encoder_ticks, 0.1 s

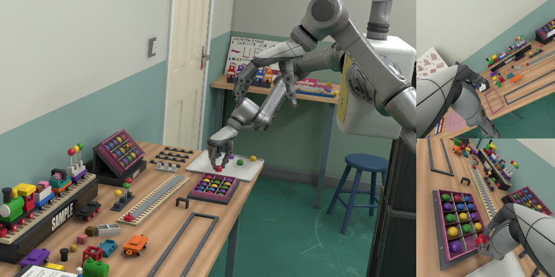R joints 41 68 -85 119 16 -33 58, 512 -232 69, 0 0 -100, 79 61 0, 9, tips 16 33 134, 16 68 136, 7 49 70, -11 45 62. L joints -28 77 70 133 95 -96 26, 349 541 506, 0 0 -100, -100 0 0, 104, tips 9 10 133, 25 -112 135, 6 -113 135, -11 -113 131. Torso joints 835. Base. Camera 324 1904 802, 11 -95 -28, -99 -13 8
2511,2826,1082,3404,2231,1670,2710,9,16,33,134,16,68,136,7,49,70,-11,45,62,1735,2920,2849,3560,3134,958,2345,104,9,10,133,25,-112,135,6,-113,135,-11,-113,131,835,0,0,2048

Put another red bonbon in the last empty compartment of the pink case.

2490,2796,1084,3385,2206,1675,2703,0,16,41,132,18,60,134,7,48,70,-11,45,62,1735,2920,2849,3561,3135,958,2346,104,9,10,133,25,-112,135,6,-113,135,-11,-113,131,835,0,0,2048
